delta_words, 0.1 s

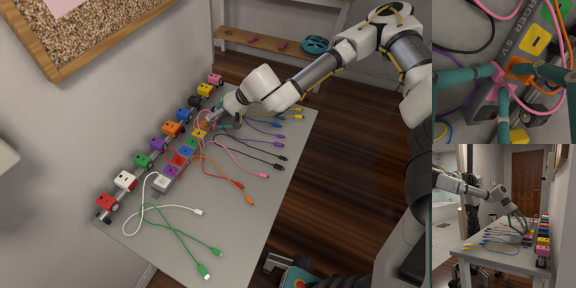R -37 643 605, -49 83 27, -72 -56 40, 27, tips 0 -20 200, 16 9 199, -18 10 199. Base. Camera 681, -3 79 62, 100 4 0

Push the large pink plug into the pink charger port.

R left 3 away 1 tipnear 2 tipright 3 close 5t500500500i497498501m504498500 B500500500
